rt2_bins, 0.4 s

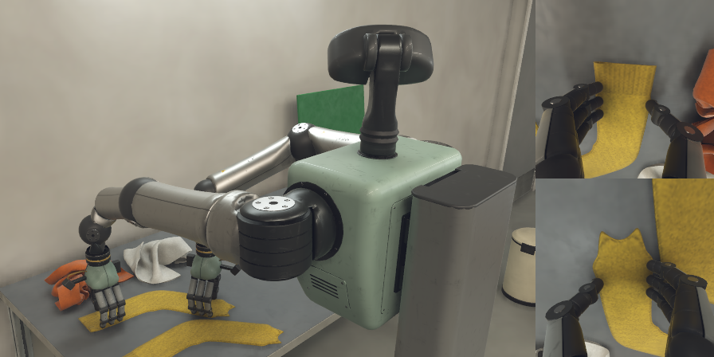R 543 -12 18, -1 2 -100, -46 89 3, 62, tips 0 -41 145, 23 39 147, 0 39 147, -23 39 147. L 694 210 18, -2 0 -100, 100 -9 -2, 61, tips 0 40 145, 23 -39 146, 0 -39 146, -23 -39 146. Base. Camera -421 766 814, 65 -68 -34, -72 -70 2

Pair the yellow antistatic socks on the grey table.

0 128 128 128 128 128 128 134 128 130 128 128 127 128 128 127 128 128 127 128 128 128 129 128 128 128 132 128 125 128 128 129 128 128 129 128 128 129 128 128 128 128
